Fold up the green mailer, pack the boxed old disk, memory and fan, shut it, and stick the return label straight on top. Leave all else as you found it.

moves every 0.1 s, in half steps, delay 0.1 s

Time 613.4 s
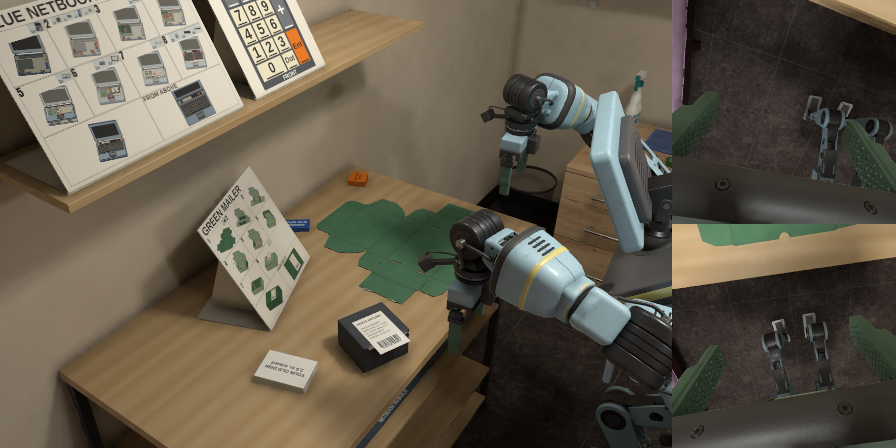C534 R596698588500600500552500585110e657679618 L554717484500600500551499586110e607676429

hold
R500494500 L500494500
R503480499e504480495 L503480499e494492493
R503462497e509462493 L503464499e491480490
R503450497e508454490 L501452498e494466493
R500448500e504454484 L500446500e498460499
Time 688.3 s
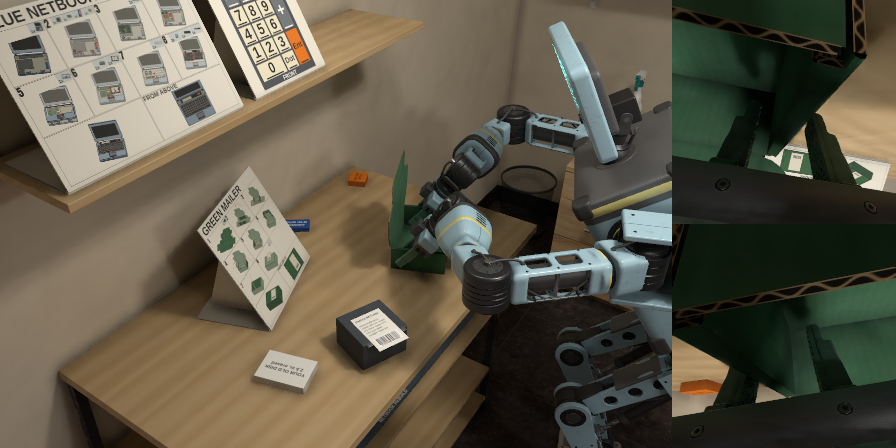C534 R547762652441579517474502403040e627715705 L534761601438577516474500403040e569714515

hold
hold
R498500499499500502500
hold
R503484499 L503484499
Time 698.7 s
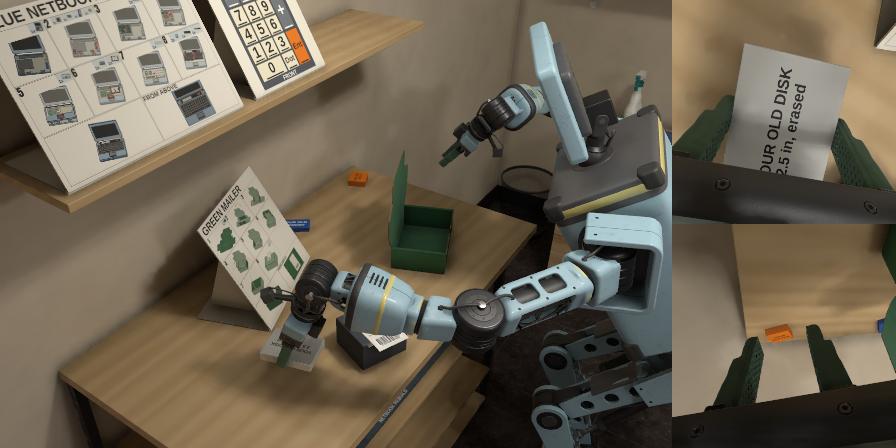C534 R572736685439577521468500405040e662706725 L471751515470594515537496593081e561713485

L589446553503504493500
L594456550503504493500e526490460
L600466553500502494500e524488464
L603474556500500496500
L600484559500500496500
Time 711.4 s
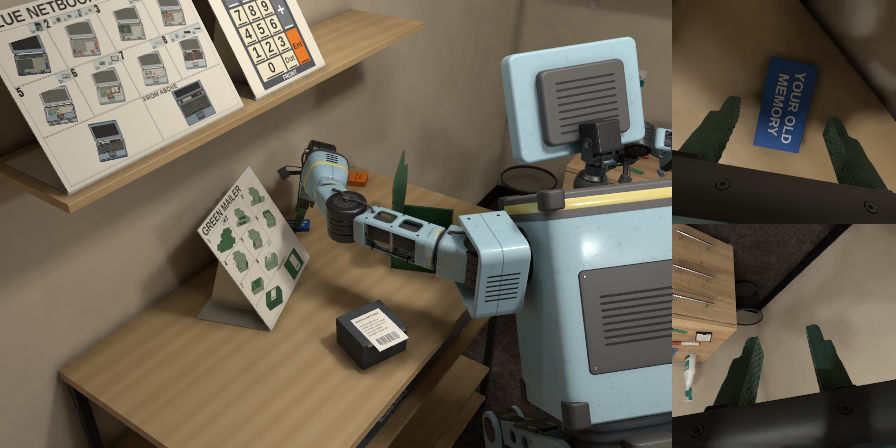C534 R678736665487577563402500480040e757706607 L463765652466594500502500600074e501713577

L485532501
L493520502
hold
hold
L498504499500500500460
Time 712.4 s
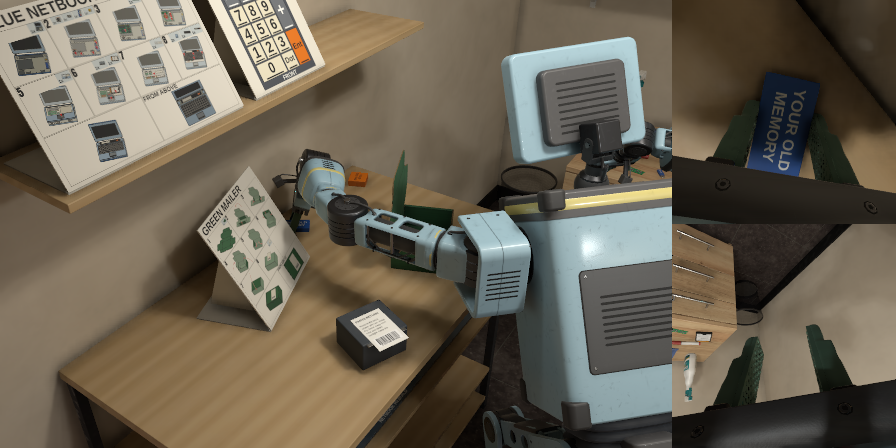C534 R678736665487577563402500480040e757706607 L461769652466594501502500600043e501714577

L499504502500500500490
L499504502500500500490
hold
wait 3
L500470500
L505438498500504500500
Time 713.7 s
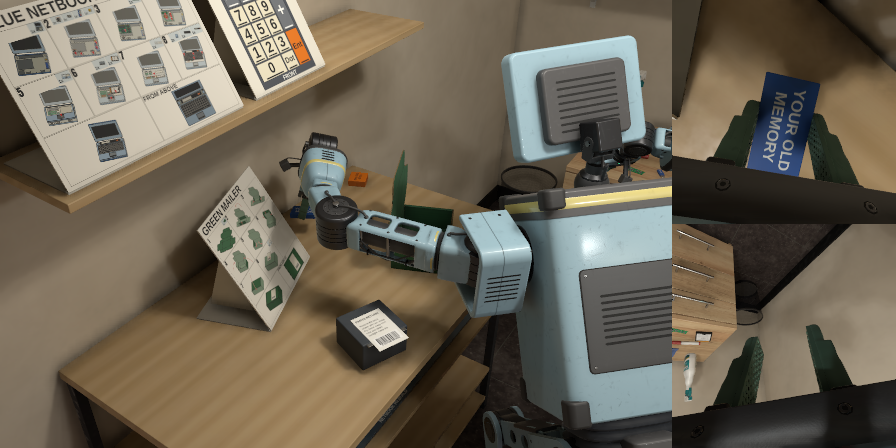C534 R678736665487577563402500480040e757706607 L474750642476597508528499596043e493708562

L567446448494540487500
L565446447493542491500
L560450450494540493500
L538470467497524497500
L513490488499508497500
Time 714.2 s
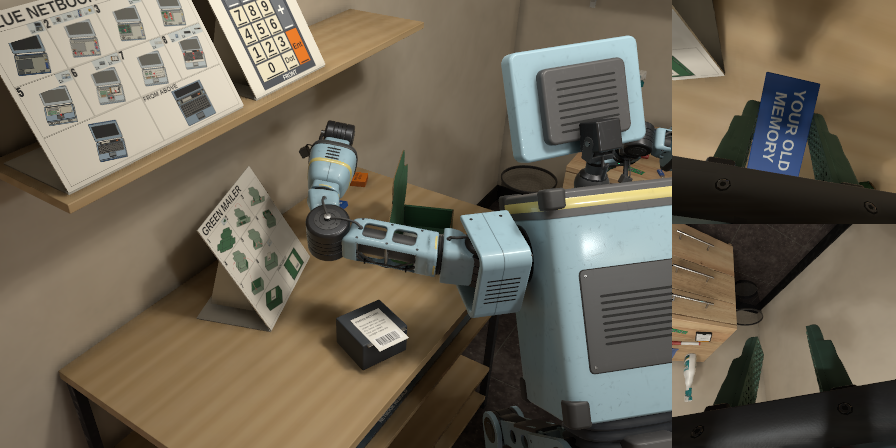C534 R678736665487576563402500480040e757706607 L490737630485598511558500582043e489705551

hold
hold
hold
B500498503
B501495509
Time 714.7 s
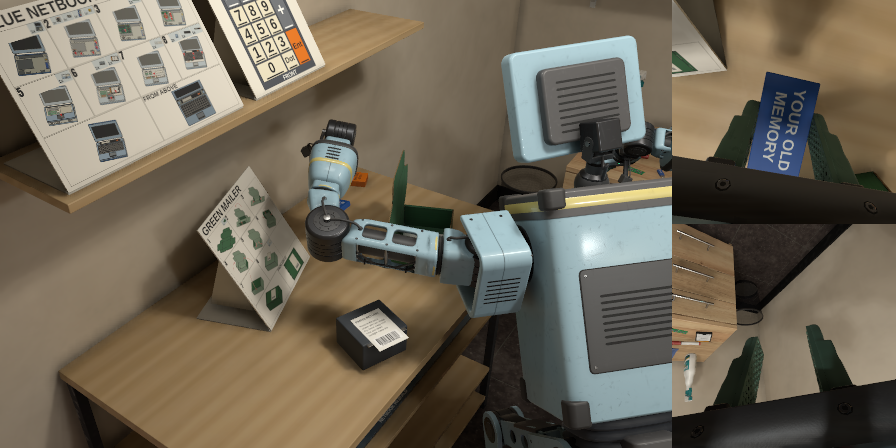C534 R678736665487577563402500480040e757706607 L490737630486598510558499582043e490705550

B502491516
B503488522
B503484528
B504481534
L502500501 B505478540
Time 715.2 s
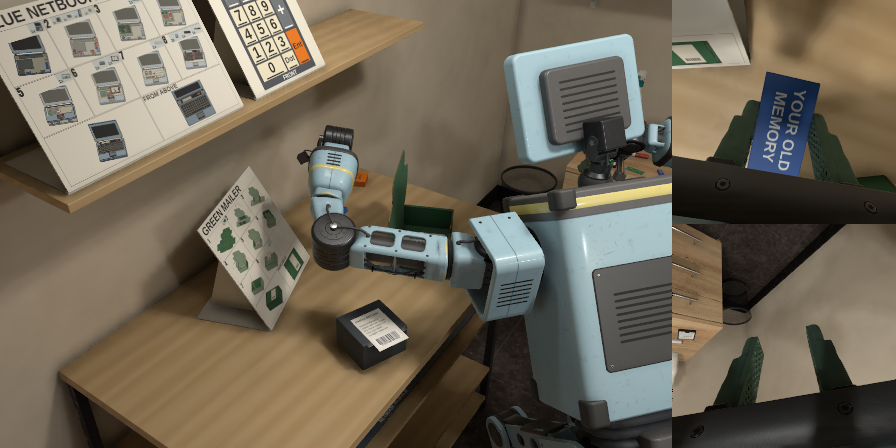C534 R671736671481577562404500471040e756706621 L487737618485598509550499587043e494705540

B505476545
B506473550
B507470554
B507468558
B508466562
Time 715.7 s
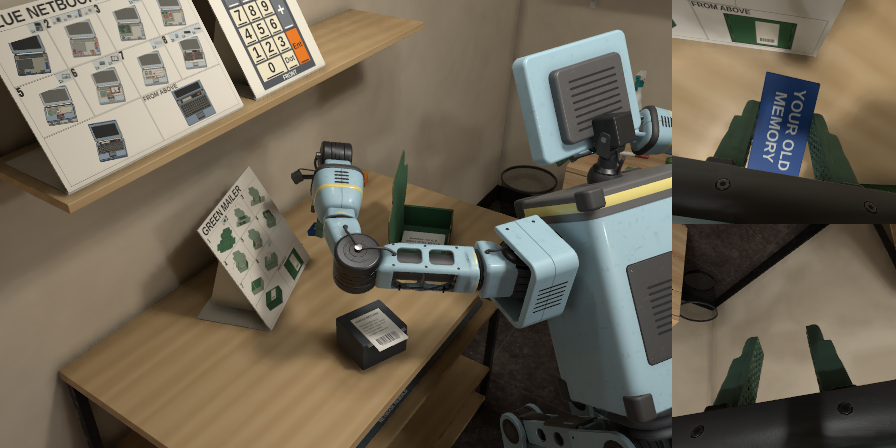C534 R656736682470577557412500453040e749706649 L486738594484598506532499595043e508705519

B508465564
B509463567
B509462569
B509463569
B509463570
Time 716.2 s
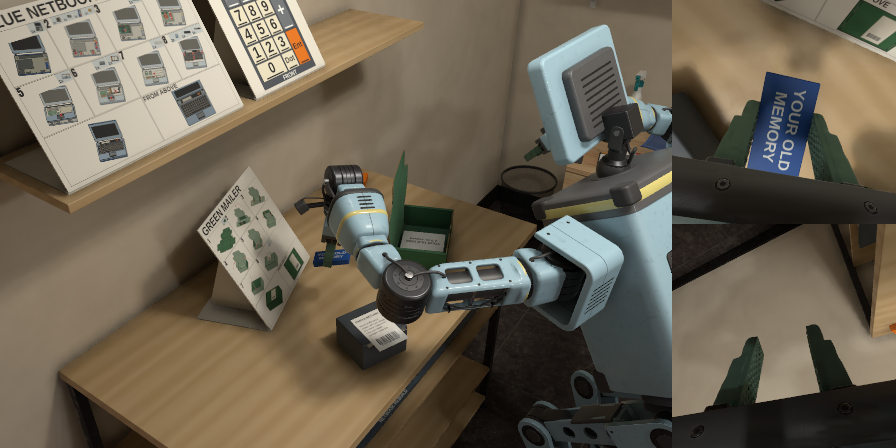C534 R633736691456577547427500432040e731706682 L491737563483598502507499600043e531705495

B509462570
L500500500498500499500 B509462570
B509463567
L498500499 B509463566
B509465564
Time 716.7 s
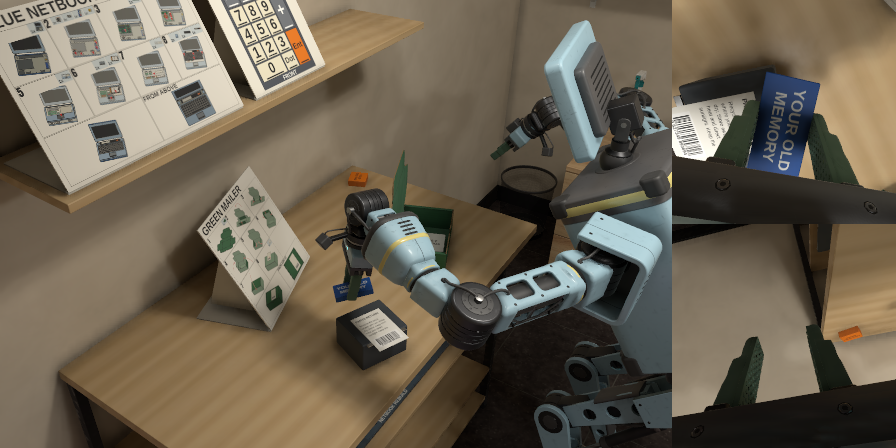C534 R608736694446577534447500415040e705706711 L503737534483599497481500598043e560705479

B508467561
B507469558
B506471553
B506473549
B505476543
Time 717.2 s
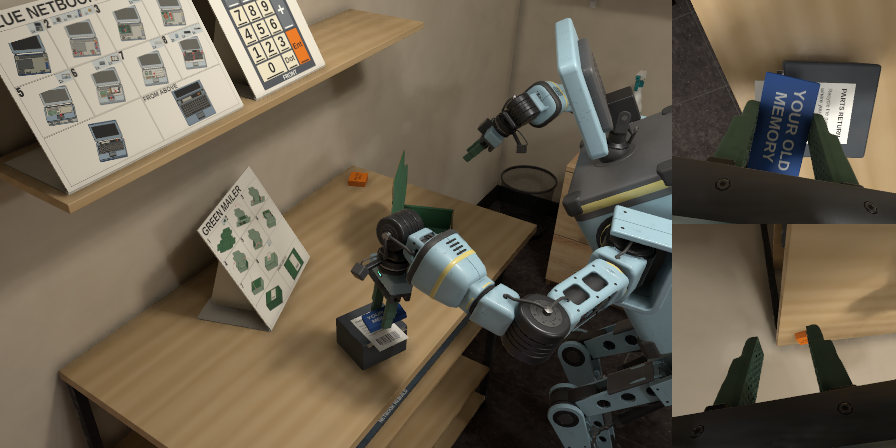C534 R588736691440577522466500406040e679706729 L519737513484599493461500592043e586705471

B505479538
B504482533
B503485527
B502489521
B501492514
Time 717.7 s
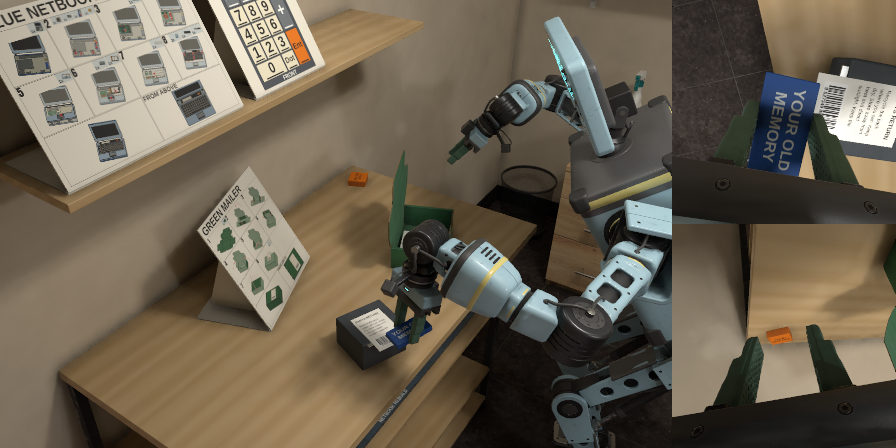C534 R577736688437577515477500403040e663706736 L530737503485599491451500587043e601705469

B501496508
hold
hold
hold
hold
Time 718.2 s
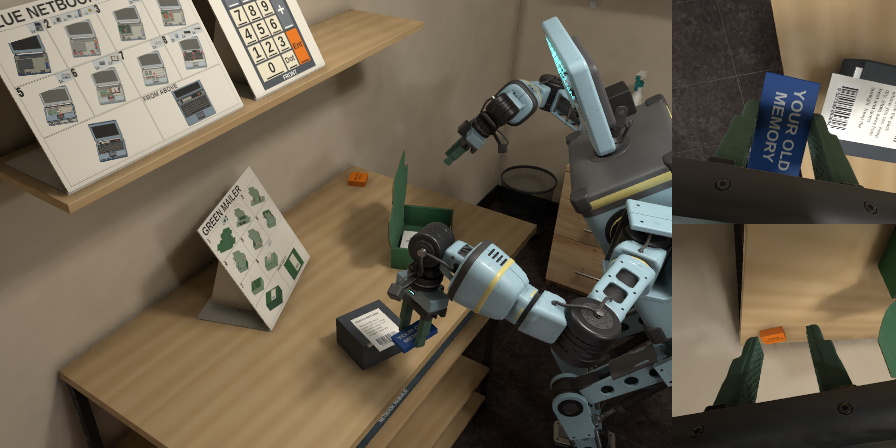C534 R575736687437577514479500402040e661706737 L531737501485599491449500586043e603705469

hold
hold
L510502547499508502500
L521504593499516504500
L525504610496520505500
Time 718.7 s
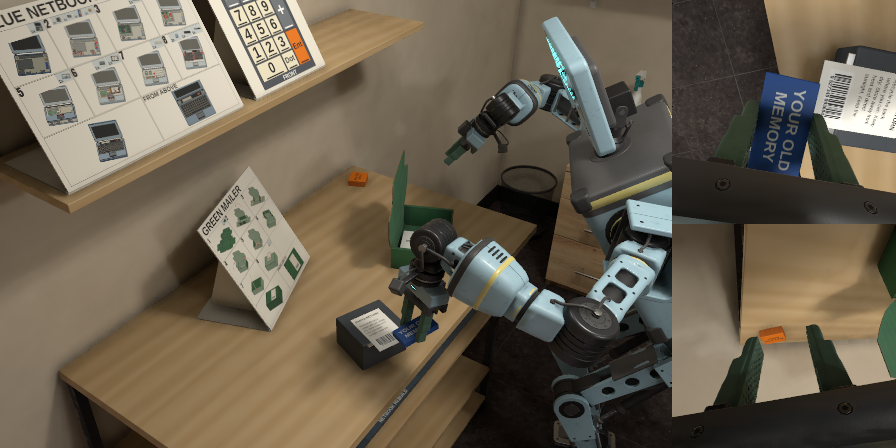C534 R575736687437577514479500402040e661706737 L533738511483598491454500589043e601706471

L524504612498520506500
L523504609498520506500e463492535
L523506609499520504500e461490541
L522504611500520504500e459492547
L524506612500520504500
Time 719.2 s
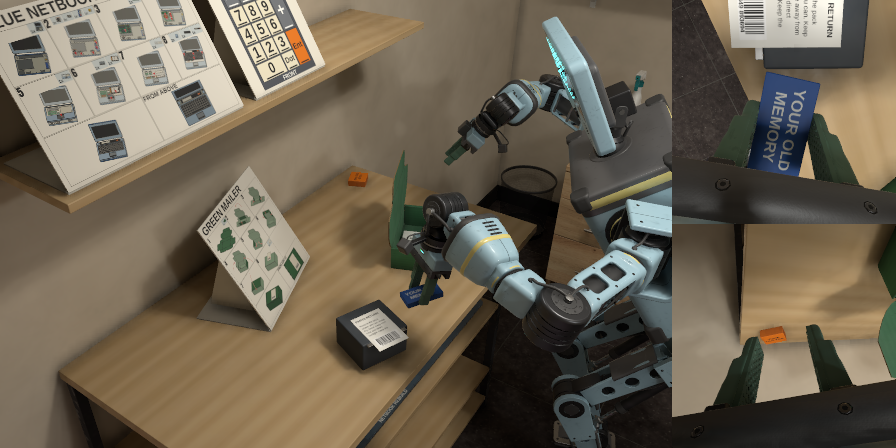C534 R575736687437577514479500402040e661706737 L539739541477597493472500596043e590704481

L525506610499520504500
L524504612499520504500
L524504612500520506500e458494572
L524504612500520506500e462492571
L525504610500520504500e465490581
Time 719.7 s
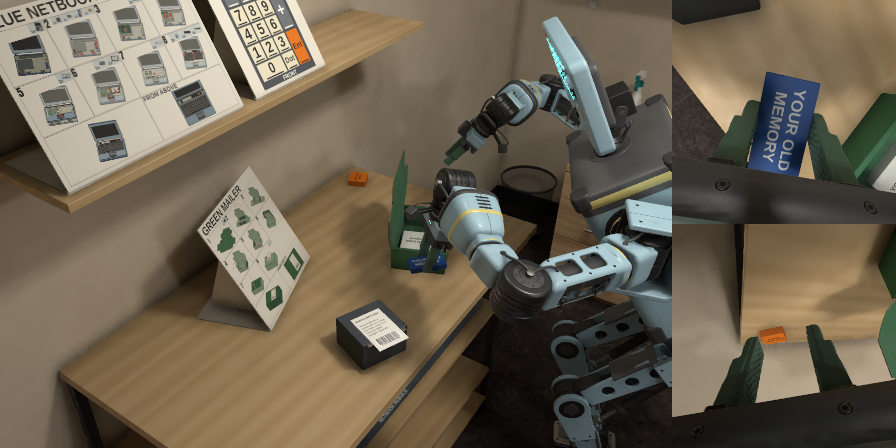C534 R575736687437577514479500402040e661706737 L546741572472596497490501600043e578703500

L524504612500520504500
L524506612500522504500
L524506612500522504500
L525504610501520503500e484494592
L527504611501520503500e490494595
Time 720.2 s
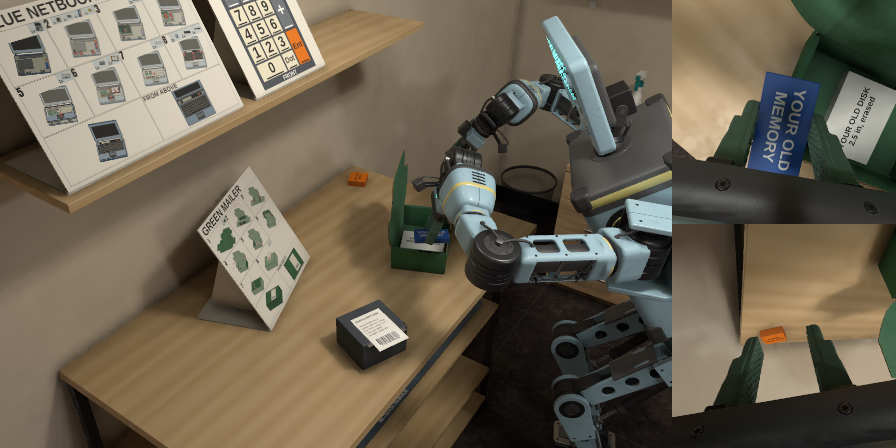C534 R575736687437577514479500402040e661706737 L553742602469595502510501600043e571702525

L524504612502522505500e496492595
L523504605502520505500
L515502563501512503500
L506502519
hold
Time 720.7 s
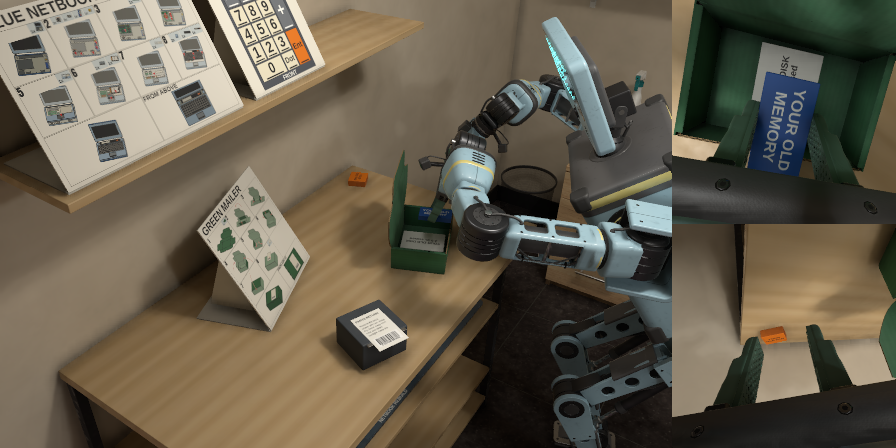C534 R575736688437577514479500402040e661706737 L557743623467594507523500597043e571701542

hold
hold
hold
hold
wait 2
L479514505
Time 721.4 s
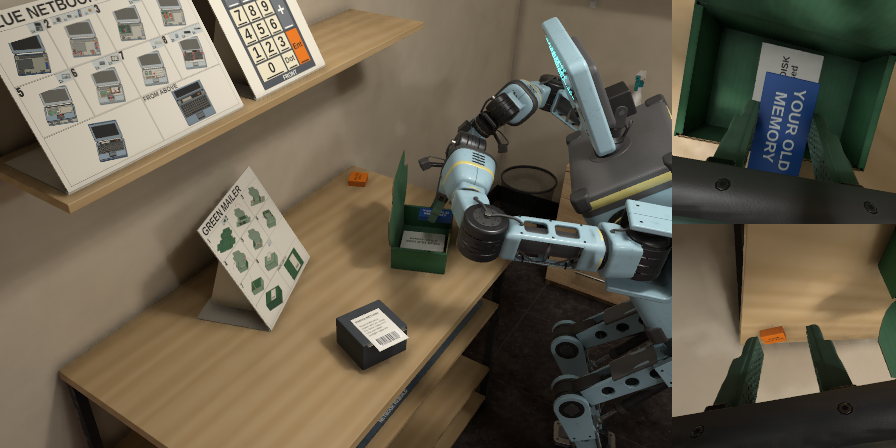C534 R575736687437577514479500402040e661706737 L557743622467594508523500597043e571701542

L462530511
L466546511
L480552507
L492556504
L497552501
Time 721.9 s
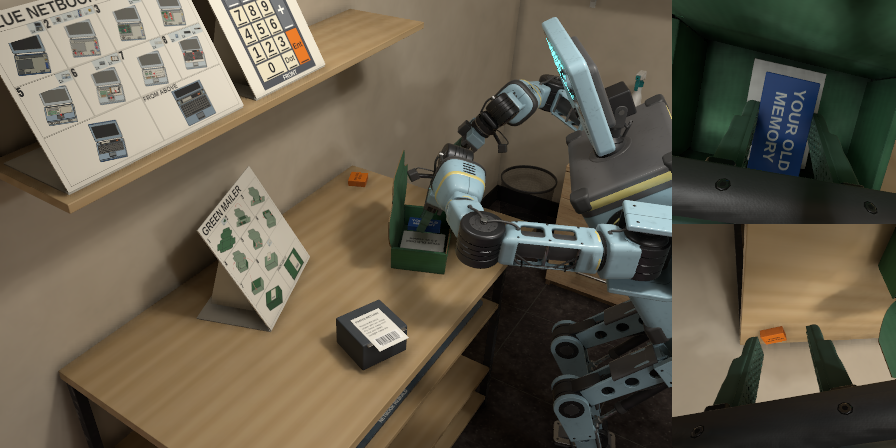C534 R575736687437577514479500402040e661706737 L550755624467594507523500597043e571708544

L500544500e500518496
L501536498500498500522
L500518500
hold
hold
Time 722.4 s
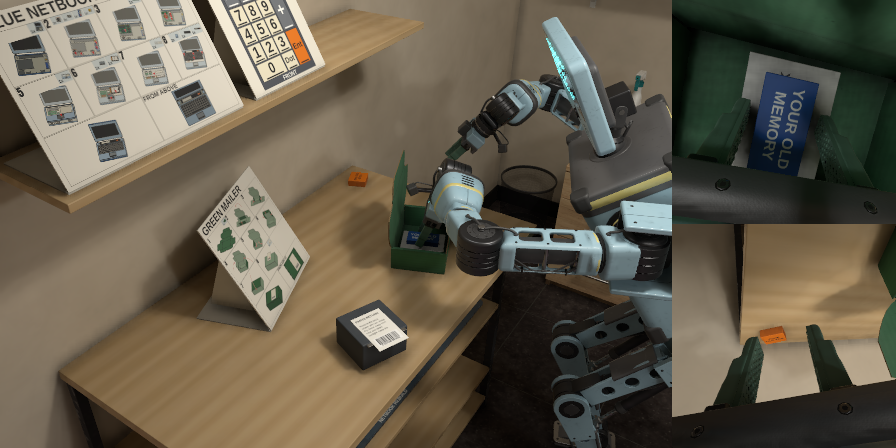C534 R575736687437577514479500402040e661706737 L550762624466594507522500598065e571712543

hold
hold
L505468498
L511436498
L514420497
L515426489499502497500e502458490
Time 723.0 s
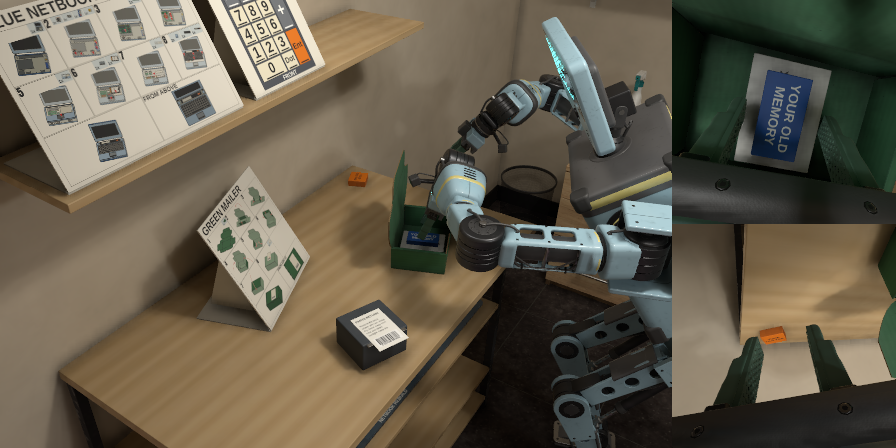C534 R575736687437577514479500402040e661706737 L552751624466594508522500598065e571707543

L515440450497502490500e500466461
L515454409494502481500e499478423
L516464389494502476500
L516468395495504479500
L510480433497504486500
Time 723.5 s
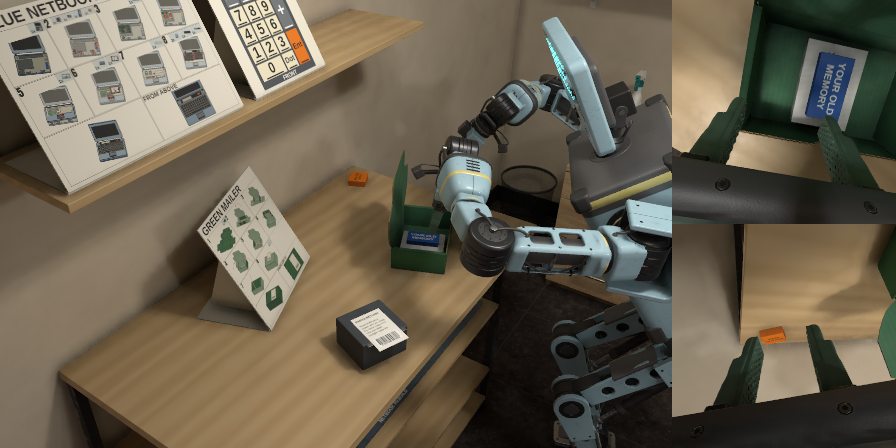C534 R575736687437577514479500402040e661706737 L557738602481598505525500597065e572701525

L504494478
hold
hold
B501500501
B505499511
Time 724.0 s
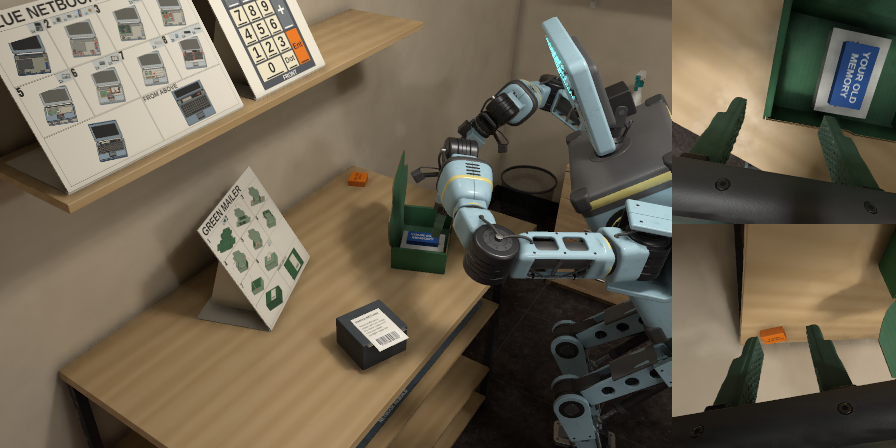C534 R575736687437576514479500402040e660706737 L557737599483598505526500597065e572701522

B513497526
B518495537
B517495534
B509497519
hold
